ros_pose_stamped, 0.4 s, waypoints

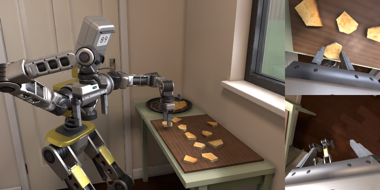R 358 -345 317, 0 0 -100, -13 -99 0, 110. L 378 264 62, 0 0 -100, 68 -73 0, 49. Base. Camera 900 -971 650, -46 83 -31, 88 48 -2
right_pose: {position: {x: 0.3577, y: -0.3451, z: 0.3172}, orientation: {x: -0.998, y: 0.063, z: 0.001, w: 0.001}}
right_gripper: {position: 0.1100}
left_pose: {position: {x: 0.3783, y: 0.2644, z: 0.0617}, orientation: {x: 0.931, y: 0.365, z: 0.001, w: 0.001}}
left_gripper: {position: 0.0490}
base: {forward: 0.0000, left: 0.0000, turn_left: 0.000}

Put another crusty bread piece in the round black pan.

right_pose: {position: {x: 0.3575, y: -0.3450, z: 0.3173}, orientation: {x: -0.998, y: 0.063, z: 0.001, w: 0.001}}
left_pose: {position: {x: 0.3479, y: 0.3423, z: 0.0636}, orientation: {x: 0.997, y: 0.082, z: 0.008, w: 0.003}}
left_gripper: {position: 0.0474}
base: {forward: 0.0002, left: 0.0000, turn_left: 0.000}
